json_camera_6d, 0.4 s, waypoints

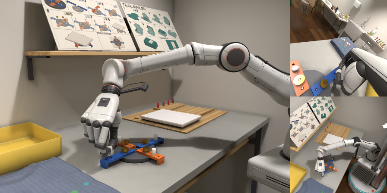R -119 184 773, 0 98 18, -26 17 -95, 0, tips 24 51 153, 26 81 156, 9 64 89, -14 61 79, -31 59 72. Base. Camera 358, 0 -98 -18
{"arm": {"position": [-0.119, 0.184, 0.773], "rotation": [0.965, 0.043, -0.259, -0.263, 0.173, -0.949], "gripper": 0.000, "thumb": [0.024, 0.051, 0.153], "index": [0.026, 0.081, 0.156], "middle": [0.009, 0.064, 0.089], "ring": [-0.014, 0.061, 0.079], "little": [-0.031, 0.059, 0.072]}, "base": [0.000, 0.000, 0.000]}

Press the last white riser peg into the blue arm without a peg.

{"arm": {"position": [-0.117, 0.184, 0.774], "rotation": [0.965, 0.043, -0.260, -0.263, 0.173, -0.949], "gripper": 0.000, "thumb": [0.028, 0.074, 0.141], "index": [0.031, 0.059, 0.143], "middle": [0.009, 0.064, 0.089], "ring": [-0.014, 0.061, 0.079], "little": [-0.030, 0.059, 0.072]}, "base": [0.000, 0.000, 0.000]}
